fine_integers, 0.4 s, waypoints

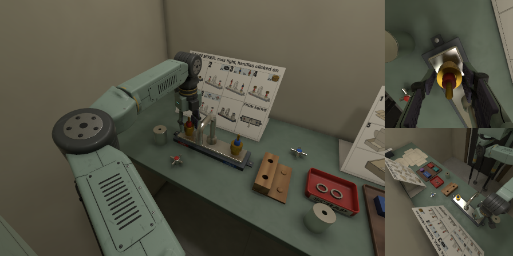R 699 345 73, 0 0 -100, 90 -44 0, 48. Base. Head 31 40. Camera 229 44 523, 66 40 -64, 52 -86 0
69933,34546,7252,26639,16638,-30,4806,0,0,0,5437,6907

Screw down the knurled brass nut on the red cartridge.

69921,34515,7290,16394,26797,-4,4810,6,12,0,5430,6908
